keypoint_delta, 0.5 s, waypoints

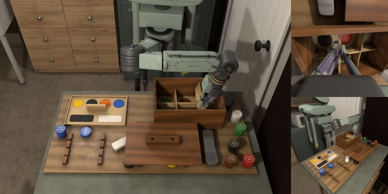R 235 990 900, -27 96 0, -96 -27 1, 5. Base. Camera 1097, -1 72 69, 100 1 0

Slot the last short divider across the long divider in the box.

R462501500552503500559515500
